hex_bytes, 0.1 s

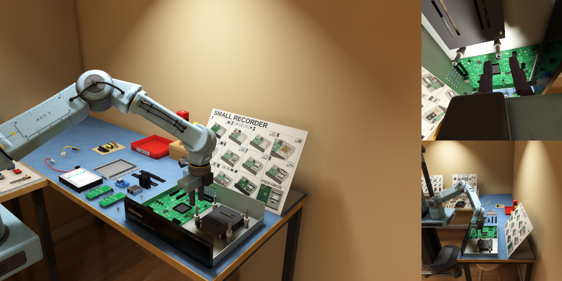R -26 555 920, 0 100 0, -64 0 -77, 28. Base. Camera 656, 1 37 93, 100 -2 0

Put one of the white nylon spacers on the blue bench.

80080088D8008008009C6800800800
